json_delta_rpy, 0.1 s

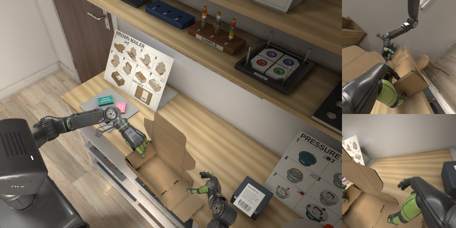R 509 -196 869, -16 78 -60, 98 9 -15, 82, tips 15 -1 125, 23 96 126, 6 96 126, -10 40 66, -21 39 59. L 451 81 844, 8 -37 -93, 3 93 -37, 24, tips 15 -18 124, 16 -68 125, 7 -46 61, -10 -42 59, -21 -41 53. Base. Camera 73 -474 1876, 47 46 -75, 70 -72 0

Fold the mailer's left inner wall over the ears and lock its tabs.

{"right": {"position": {"x": -0.1, "y": 1.7, "z": -0.6}, "rotation": {"roll": 0.3, "pitch": 0.0, "yaw": 0.0}, "grip": 0.77, "index": {"index_x": 0.0, "index_y": -1.2, "index_z": -0.2}, "middle": {"middle_x": 0.0, "middle_y": -1.4, "middle_z": 0.0}}, "left": {"grip": 0.10, "middle": {"middle_x": 0.0, "middle_y": -0.1, "middle_z": -1.0}}}
